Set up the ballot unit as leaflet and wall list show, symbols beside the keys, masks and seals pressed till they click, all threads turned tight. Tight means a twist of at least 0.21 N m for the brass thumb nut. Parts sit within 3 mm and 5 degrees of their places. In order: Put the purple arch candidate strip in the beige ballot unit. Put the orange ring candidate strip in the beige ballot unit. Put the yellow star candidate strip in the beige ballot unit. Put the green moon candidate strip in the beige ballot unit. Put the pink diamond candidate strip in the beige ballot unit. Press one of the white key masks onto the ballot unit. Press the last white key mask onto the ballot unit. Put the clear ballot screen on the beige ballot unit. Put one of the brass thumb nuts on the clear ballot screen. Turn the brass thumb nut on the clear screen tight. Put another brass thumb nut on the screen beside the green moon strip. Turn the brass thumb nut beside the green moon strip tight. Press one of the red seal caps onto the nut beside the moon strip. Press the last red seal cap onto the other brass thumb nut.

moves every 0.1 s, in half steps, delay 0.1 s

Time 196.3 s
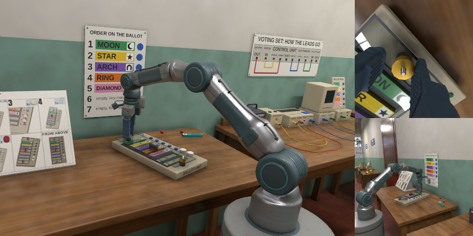C516 R455623583500600508516493598039e526537518

R500496502502496500500
R501496504500488500500
R499496504500468500500
R494498503500442500500
R490496497500414500500
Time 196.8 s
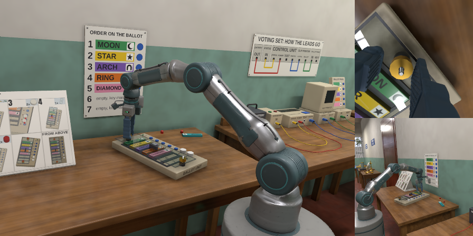C516 R454623583500600508506492599039e526538518

R488496495500394500500
R488496491500384502500
R490496489499382502500
R491496486499382502500
R494496484500384500500
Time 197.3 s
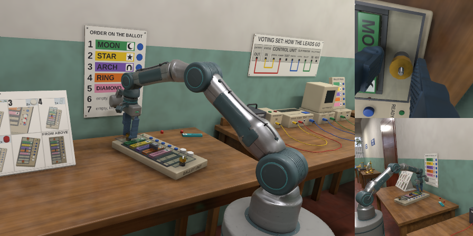C516 R451623582493600505426491567039e526537518

R497498483500384500500
R500498481500382500500
R506496481498382500500
R509496483498382500500
R513496485498382501500
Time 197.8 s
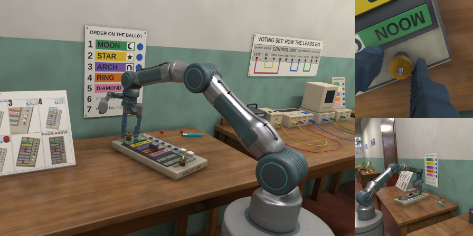C516 R450623578492600498405491471039e526538519

R514498487499382502500
R516496490500384500500
R518498491500384500500
R519498493499382498500
R520498497500382498500
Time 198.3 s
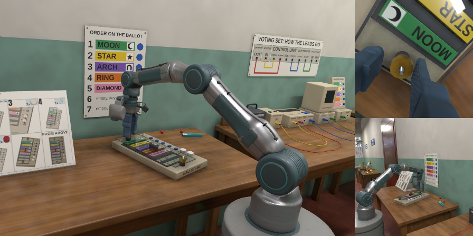C516 R453623575498600491485491401039e525540520

R518496501500382500500
R519496505500384500500
R518496509500384500500
R514498511500382500500
R511498514501382499500
